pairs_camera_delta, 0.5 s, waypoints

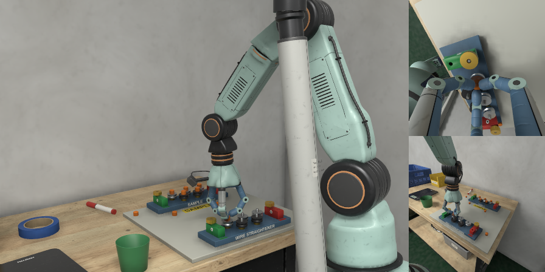R 61 221 1216, 8 99 14, 22 -16 96, 10, tips 0 -12 133, 11 6 132, -12 7 132. Base. Camera 509, -2 -98 -19

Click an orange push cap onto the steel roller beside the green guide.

position x=+0 y=+12 z=+2 rotation rx=+0.0 ry=+0.0 rz=+0.1 grip=-10 thumb thumb_x=+0 thumb_y=+11 thumb_z=-8 index index_x=-14 index_y=-8 index_z=-11 middle middle_x=+14 middle_y=-8 middle_z=-12 | base forward=+0 left=+0 turn_left=+0.0
